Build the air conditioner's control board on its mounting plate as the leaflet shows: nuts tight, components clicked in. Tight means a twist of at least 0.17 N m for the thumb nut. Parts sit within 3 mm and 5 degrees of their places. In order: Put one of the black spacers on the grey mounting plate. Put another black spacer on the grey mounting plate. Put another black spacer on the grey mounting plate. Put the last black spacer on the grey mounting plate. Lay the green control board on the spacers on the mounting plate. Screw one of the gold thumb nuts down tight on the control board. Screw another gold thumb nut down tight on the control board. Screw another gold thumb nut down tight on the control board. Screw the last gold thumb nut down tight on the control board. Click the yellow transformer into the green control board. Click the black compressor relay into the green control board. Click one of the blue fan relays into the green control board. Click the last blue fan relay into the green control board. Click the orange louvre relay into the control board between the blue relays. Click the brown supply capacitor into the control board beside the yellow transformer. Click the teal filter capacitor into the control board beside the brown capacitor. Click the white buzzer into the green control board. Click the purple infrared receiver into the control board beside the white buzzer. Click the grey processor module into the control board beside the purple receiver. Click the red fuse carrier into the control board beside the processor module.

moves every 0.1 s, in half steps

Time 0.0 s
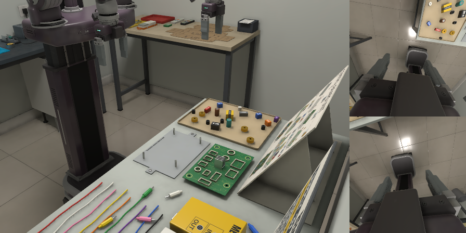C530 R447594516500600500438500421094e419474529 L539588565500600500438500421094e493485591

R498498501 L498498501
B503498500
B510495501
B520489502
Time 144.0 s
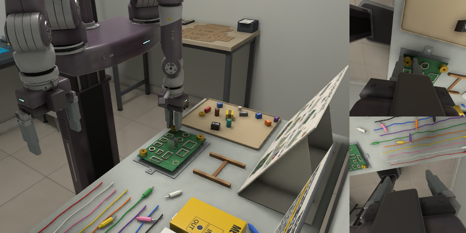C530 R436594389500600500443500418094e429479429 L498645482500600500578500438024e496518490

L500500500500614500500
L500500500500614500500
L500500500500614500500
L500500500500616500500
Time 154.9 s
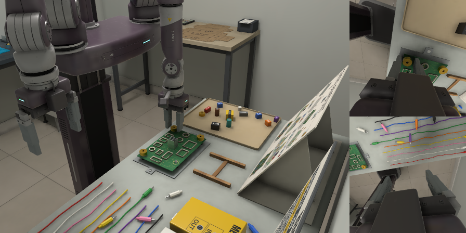C530 R436594389500600500443500418094e429480429 L499645482500600500586500450035e496518490

L500498503500496500500
L500486503500476500500
L500470503499450498500
L503454508500420500500
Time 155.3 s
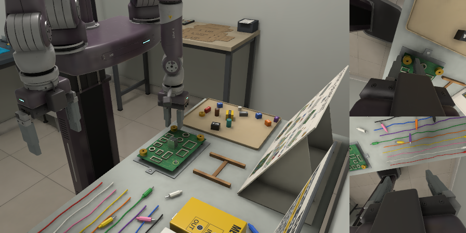C530 R436594389500600500443500418094e429480429 L499643482500600500592500461035e496516491

L510444515500396500500
L522456528500386500500
L534474542500382500500
L541490552500382500500
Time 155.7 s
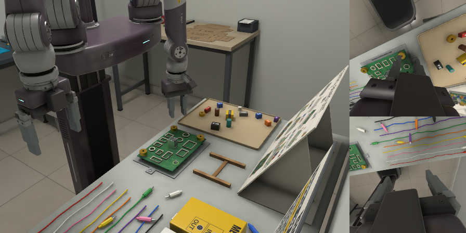C530 R436594389500600500443500418094e429480429 L503633486500600500589500545035e500507495

L544500555500384500500
L544506555500384500500
L543508553500382500500
L543508553503384500500
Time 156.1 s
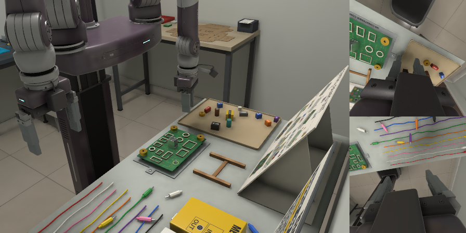C530 R436594389500600500443500418094e429480429 L512634497500600500523500597035e508508505

L543510553503386500500
L541514552500386500500
L540518550500386500500
L534520542502402499500
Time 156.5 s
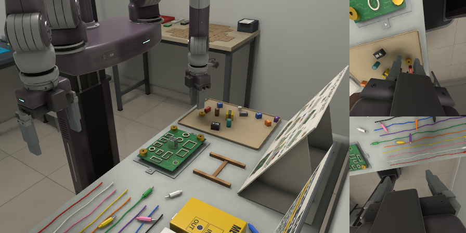C530 R436594389500600500443500418094e429480429 L521637508499600500441499581035e517511513

L526520530502426499500
L515516521502460499500
L509508513500486497500
L505502507
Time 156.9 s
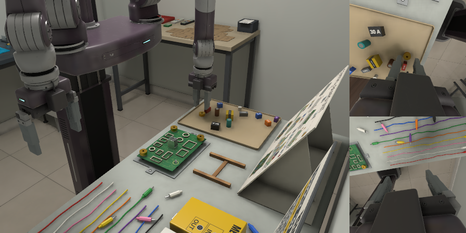C530 R436594389500600500443500418094e429480429 L525641512499600500417499555035e519514518

L501500502500502500500
hold
hold
hold
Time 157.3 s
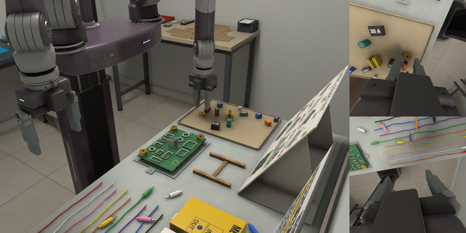C530 R436594389500600500443500418094e429480429 L526641512499600500417499556035e520514517

hold
L500518503499500498500
L500536503
L500536503
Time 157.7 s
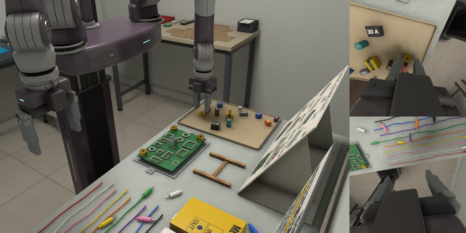C530 R436594389500600500443500418094e429480429 L526645512500600500417500556035e519519518

L500528503
L500516503
hold
hold
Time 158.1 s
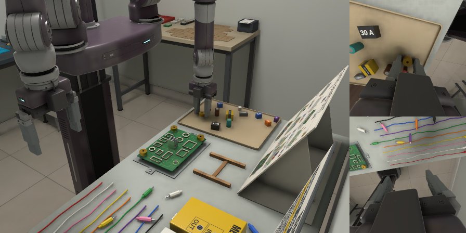C530 R436594389500600500443500418094e429480429 L526649513500600500417500556035e519523518

hold
hold
L500500500500500500465
hold
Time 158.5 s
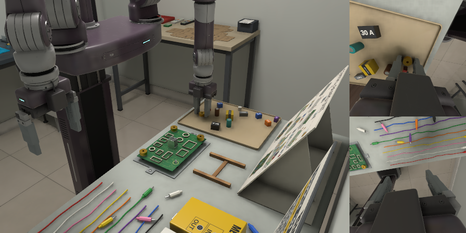C530 R436594389500600500443500418094e429480429 L526649512500600500417500556023e519523518

hold
L500498503
L500488503
L500468503
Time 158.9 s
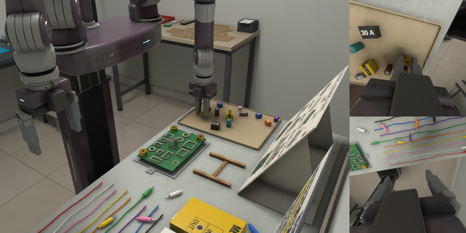C530 R436594389500600500443500418094e429480429 L526649512500600500417500556022e519522518

L495448493500492500500
L491432477500476500500
L482438454500448500500
L472466429498414501500
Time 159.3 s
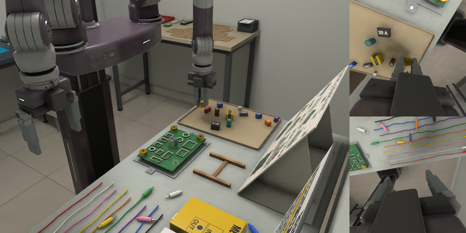C530 R436594390500600500443500418094e429480429 L524636507501600500408500539022e517510514

L468486413498390501500
L466494411498384501500
Re500502500 L466496411498382501500e478498420
L465498412496382501500e471504435
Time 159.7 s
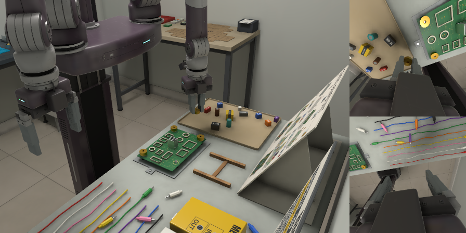C530 R436594389500600500443500418094e429480429 L518634488500600501409501458022e511507498

L463498413497382500500e460508447
L464496411498384501500e454510459
L466494407498382501500e457512464
Re501498494 L465494409498382501500e461516469
